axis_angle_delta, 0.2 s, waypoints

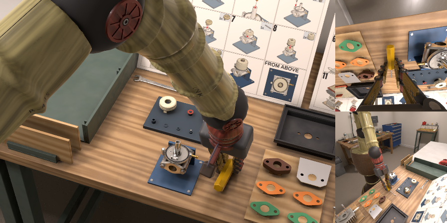R 575 -282 31, 34 -7 -94, 19 98 0, 20. Base. Camera -183 -324 947, 68 16 -71, 25 -97 2

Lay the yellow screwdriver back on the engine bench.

position: 0.0 0.0 -0.2; rotation: 0.36 0.93 -0.01 0.3; gripper: 3.5
base: 0.0 0.0 0.0
